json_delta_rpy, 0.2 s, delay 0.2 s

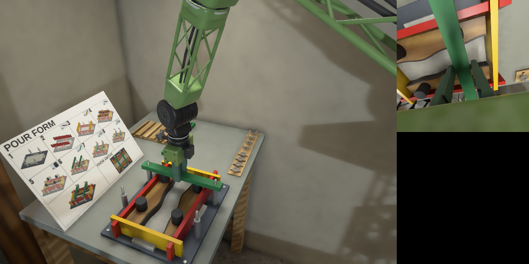R 875 64 81, 0 0 -100, 44 -90 0, 35. Base. Camera 308 463 663, 66 -55 -51, -65 -76 0

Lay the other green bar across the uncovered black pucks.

{"arm": {"position": {"x": 9.9, "y": -7.8, "z": 33.9}, "rotation": {"roll": 0.0, "pitch": -0.1, "yaw": 3.5}}}
